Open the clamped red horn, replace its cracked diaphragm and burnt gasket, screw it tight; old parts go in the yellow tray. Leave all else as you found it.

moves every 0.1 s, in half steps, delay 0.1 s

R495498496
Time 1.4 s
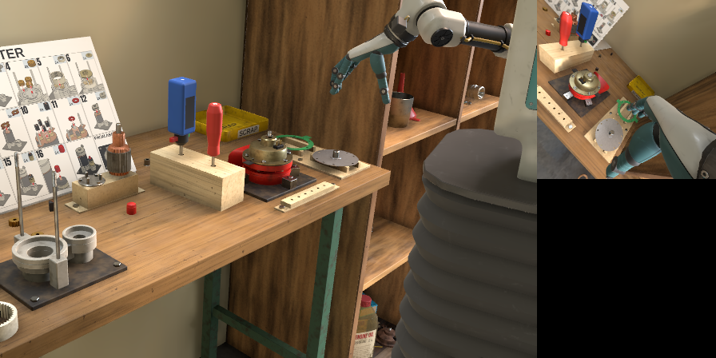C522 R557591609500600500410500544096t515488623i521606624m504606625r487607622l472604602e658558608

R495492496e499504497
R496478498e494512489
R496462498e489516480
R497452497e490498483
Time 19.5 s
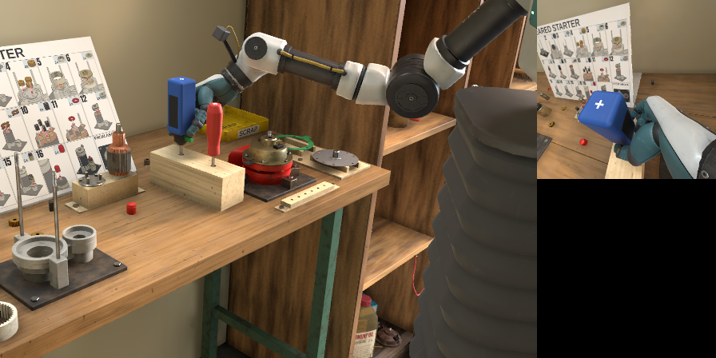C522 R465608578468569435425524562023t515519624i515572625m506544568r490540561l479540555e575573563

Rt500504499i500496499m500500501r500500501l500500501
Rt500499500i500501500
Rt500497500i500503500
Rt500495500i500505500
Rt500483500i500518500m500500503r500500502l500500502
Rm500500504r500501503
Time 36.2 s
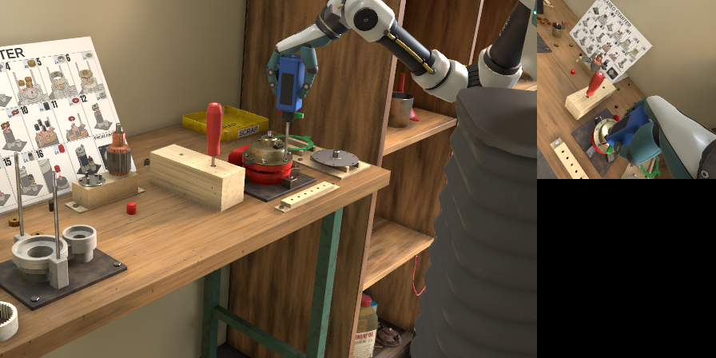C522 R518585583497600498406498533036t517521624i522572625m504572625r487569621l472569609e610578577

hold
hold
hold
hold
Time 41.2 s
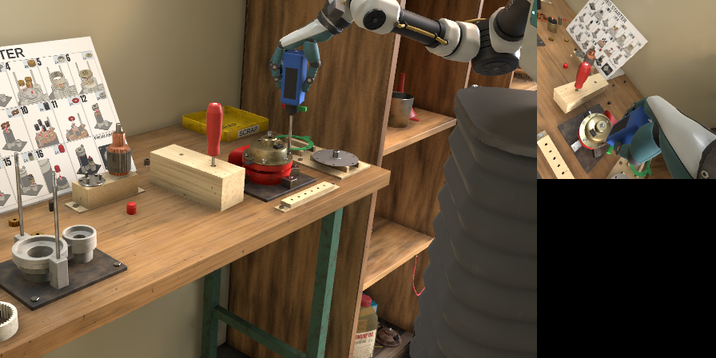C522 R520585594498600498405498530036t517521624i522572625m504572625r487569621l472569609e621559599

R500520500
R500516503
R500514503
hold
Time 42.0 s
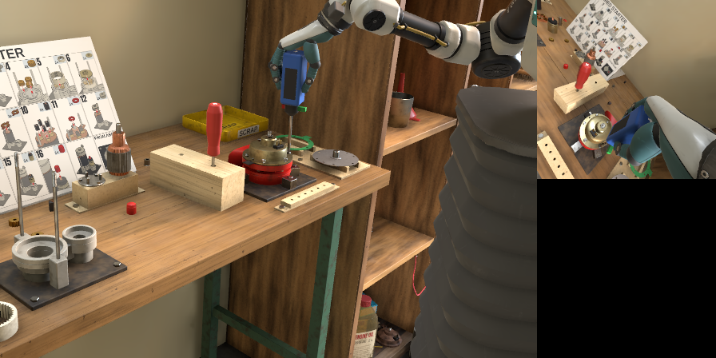C522 R520585594497600498405498530036t517521624i522572625m504572625r487568621l472569609e621560598

hold
hold
hold
hold
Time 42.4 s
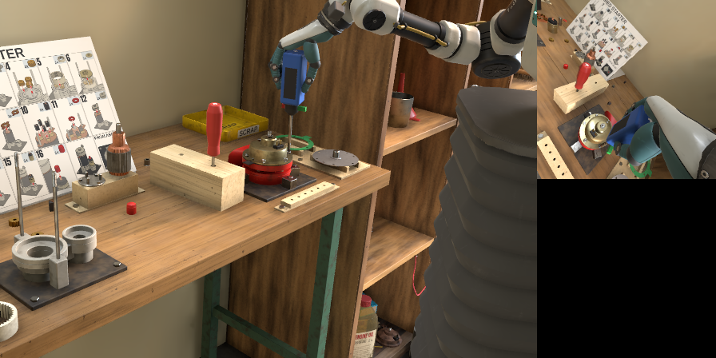C522 R519585594497600498405498530036t517521624i522572625m504572625r487568621l472569609e621560598

hold
hold
hold
hold
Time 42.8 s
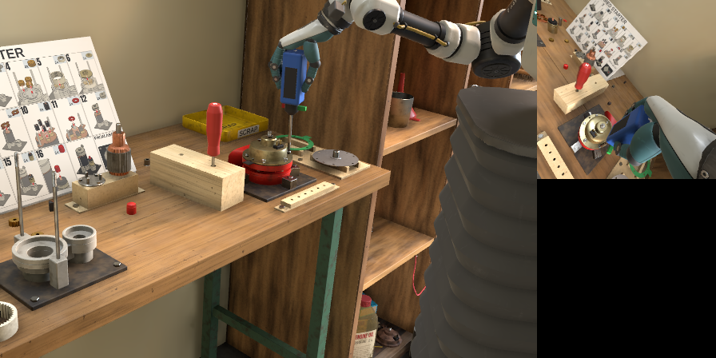C522 R519584594497600498405498530036t517521624i522572625m504572625r487568621l472569609e620560598

hold
hold
R500518500
R500514500
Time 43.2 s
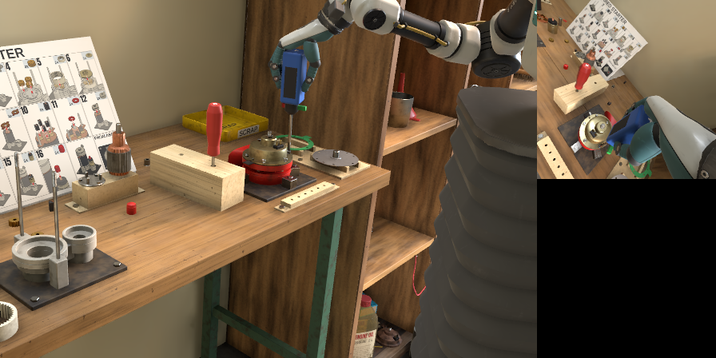C522 R519584594497600498405498530036t517521624i522572625m504572625r487568621l472569609e620560598

hold
R501512499
hold
hold
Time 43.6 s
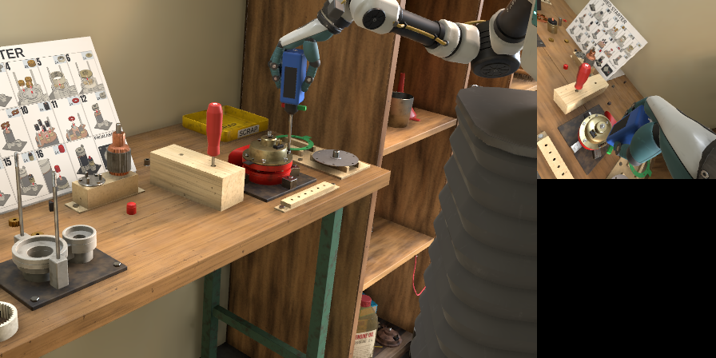C522 R519584594498600498405498530036t517521624i522572625m504572625r487568621l472569609e620559599

hold
R500512500
hold
hold
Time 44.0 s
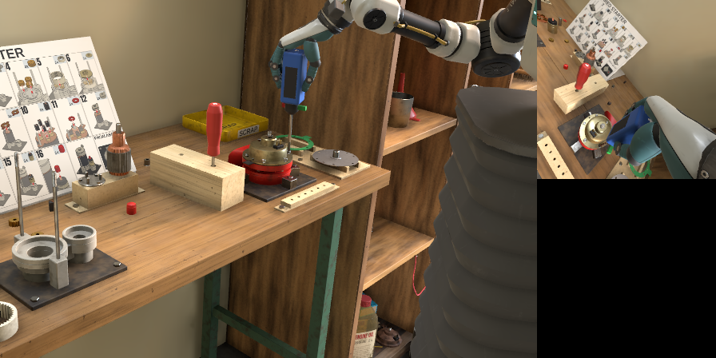C522 R520584594497600498405498530036t517521624i522572625m504572625r487568621l472569609e621559599

hold
R501494499
R501478499
R497474497
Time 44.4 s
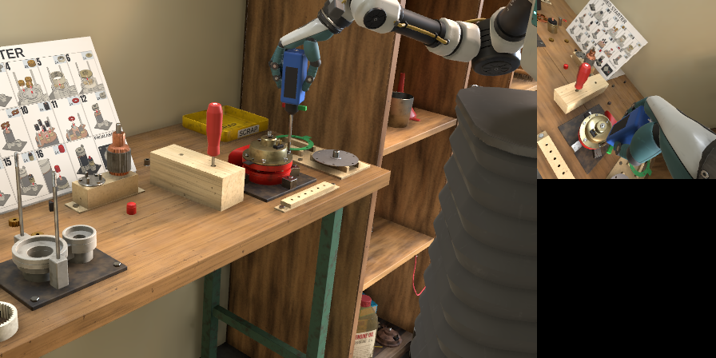C522 R520584594498600498405499530036t517521624i522572625m504572625r487569621l472569609e621558600

R497480497
R493488507
R484494521
R472498528
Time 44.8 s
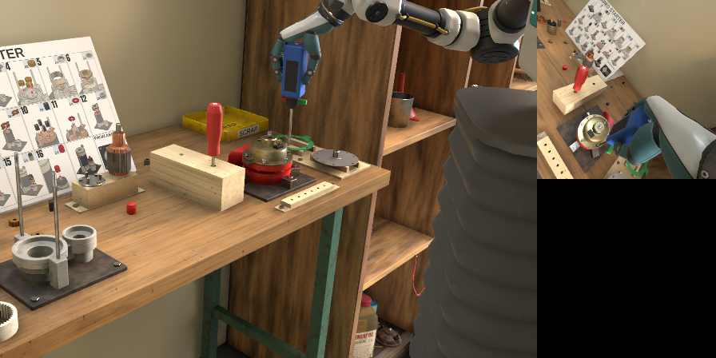C522 R519581595498600498405499530036t517521624i522572625m504572625r487569621l472569609e621553603

R463500529
R466502520
R472500510
R486498501
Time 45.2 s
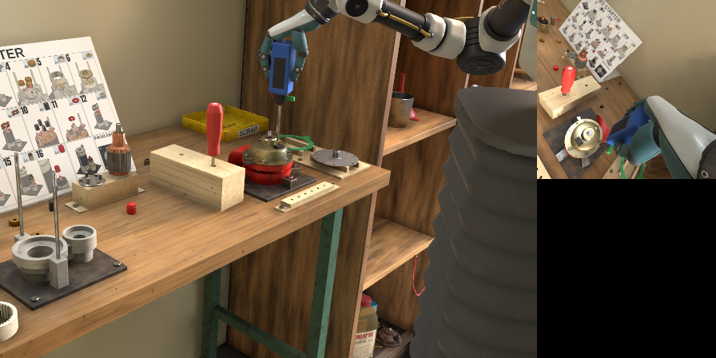C522 R513582602498600497405499530036t517521624i522572625m504572625r487569621l472569609e613560599

R497496497
hold
hold
R500494497
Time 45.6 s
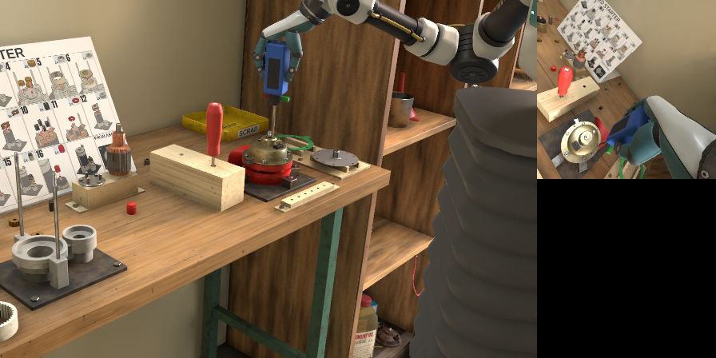C522 R511582602498600498405499530036t517521624i522572625m504572625r487569621l472569609e611562596

hold
R498498496
R500504494
R501510496
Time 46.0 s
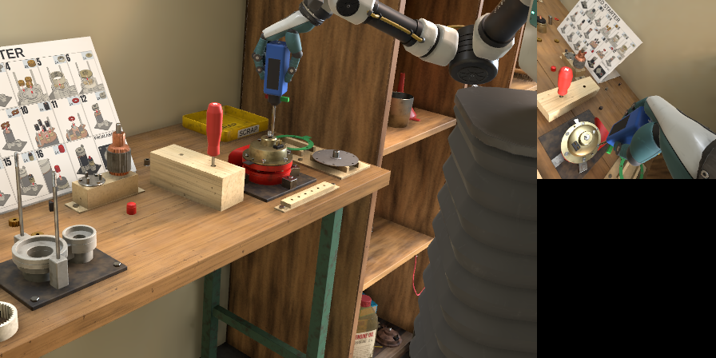C522 R511582602498600498405499530036t517521624i522572625m504572625r487569621l472569609e610563596

R501518496
R501522496
R503524497500502500500
R503524500
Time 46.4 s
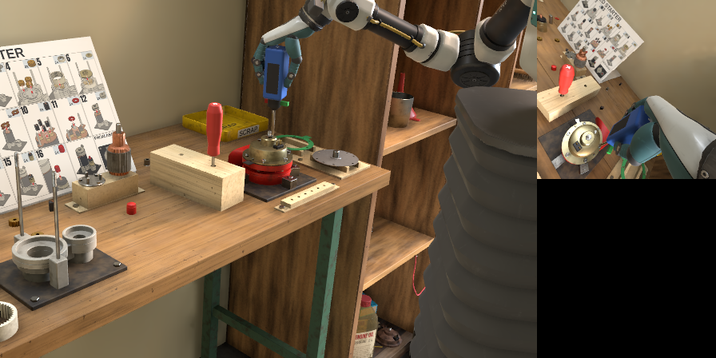C522 R511585601497600498405498530036t517521624i522572625m504572625r487568621l472569609e611565594

R501520501
R500518503497500497500
hold
hold
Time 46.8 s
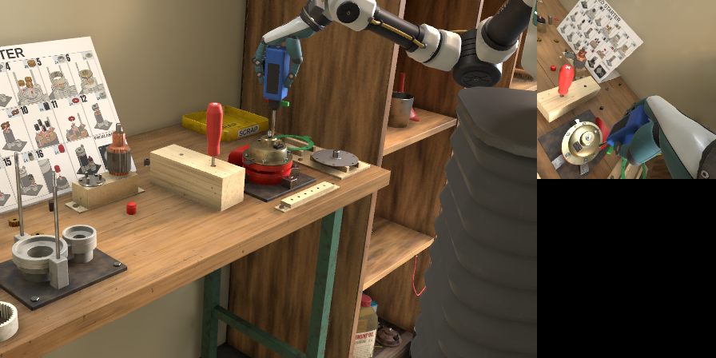C522 R511585601496600498405497530036t517521624i522572625m504572625r487568621l472569609e611565594

hold
hold
hold
hold
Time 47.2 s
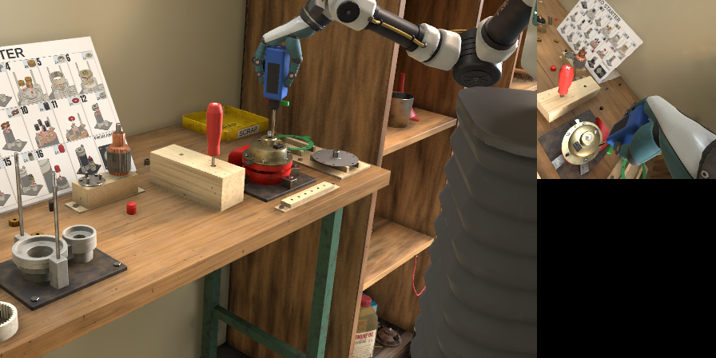C522 R511585601496600498405497530036t517521624i522572625m504572625r487568621l472569609e611564594

hold
hold
hold
hold
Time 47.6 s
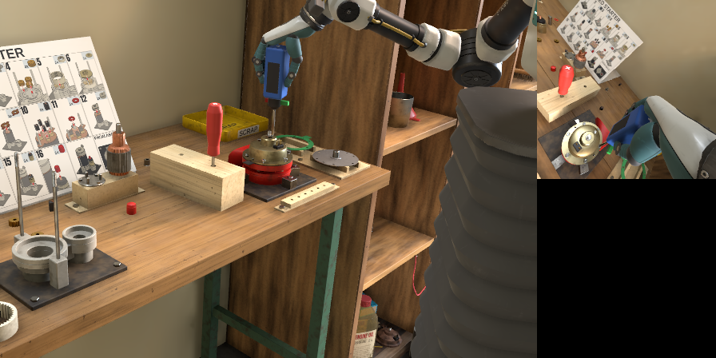C522 R511584601496600498405497530036t517521624i522572625m504572625r487568621l472569609e611564594

hold
hold
hold
hold
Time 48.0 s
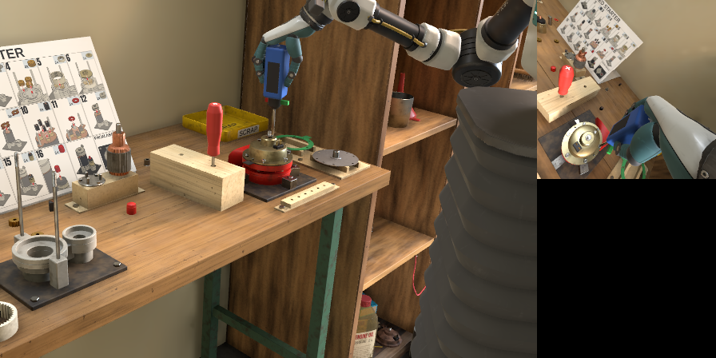C522 R511584601496600498405497530036t517521624i522572625m504572625r487568621l472569609e611564594

hold
R500522500
R500518500
R501516499
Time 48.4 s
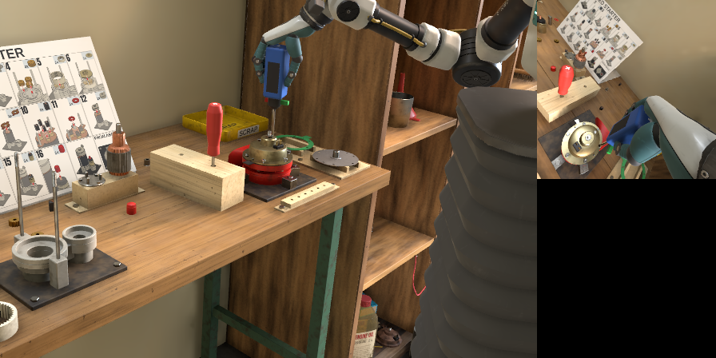C522 R511584602497600498405497530036t517521624i522572625m504572625r487568621l472569609e611564594

R501514499
R501512499
hold
hold
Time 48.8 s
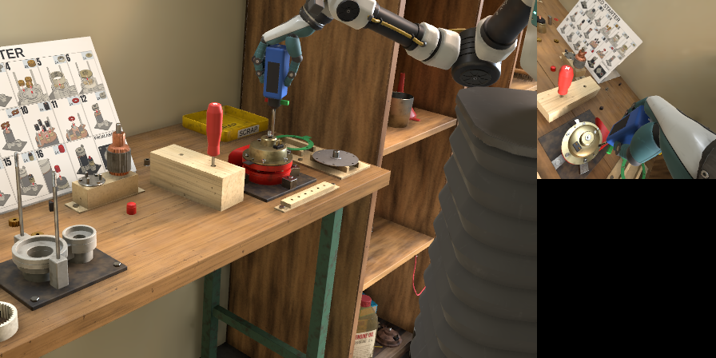C522 R511584602497600498405498530036t517521624i522572625m504572625r487568621l472569609e611564595

hold
hold
hold
hold
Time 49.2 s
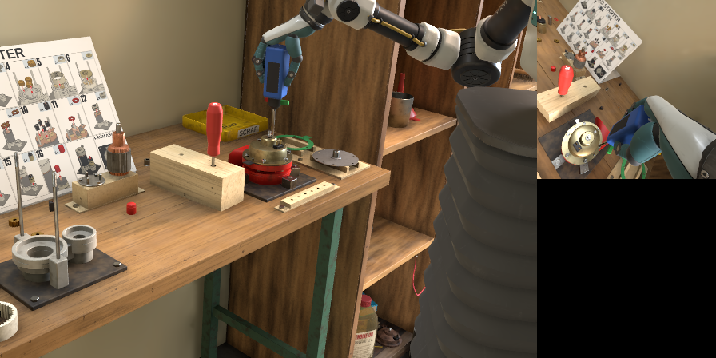C522 R511584602497600498405498530036t517521624i522572625m504572625r487568621l472569609e611564595

hold
hold
R501508499
R501494499
